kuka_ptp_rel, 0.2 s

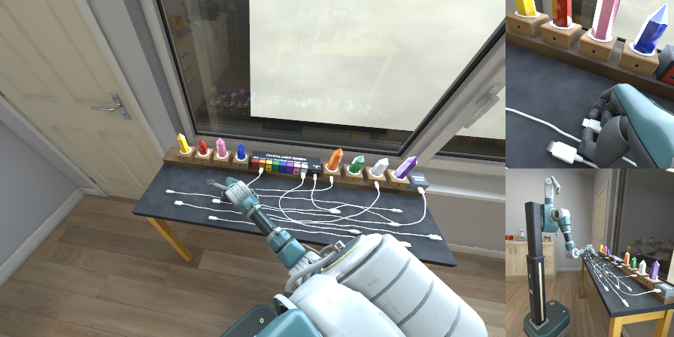R joints 6 12 -5 93 -2 -56 61, 577 -207 -1, 30 33 -90, 74 -67 0, 5, tips 18 32 107, 18 60 108, 6 45 64, -10 42 57, -22 42 52. Torso joints 773. Base. Head -35 48. Camera 117 -49 693, 55 -38 -75, -57 -82 0

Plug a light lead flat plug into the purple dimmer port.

PTP_REL {A1 -0.01, A2 -0.04, A3 -0.01, A4 -0.05, A5 -0.04, A6 0.06, A7 0.02}
GRIP(0.0)
SET_thumb({thumb_x 1.0, thumb_y 2.0, thumb_z -1.0})
SET_index({index_x 0.5, index_y -1.0, index_z -0.5})
SET_ring({ring_x 0.1, ring_y 0.9, ring_z -1.0})
